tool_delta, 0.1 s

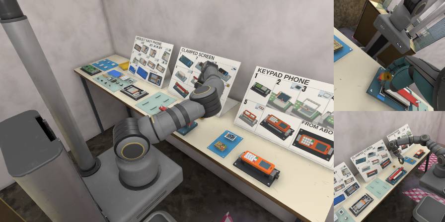R 81 581 764, 0 100 1, -81 1 -59, 21, tips 13 24 104, 20 56 105, 5 58 105. Base. Camera 680, -5 59 81, 100 9 0

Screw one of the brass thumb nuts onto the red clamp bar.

R490518499499500446485t501518494i499493498m500491497 B500500500
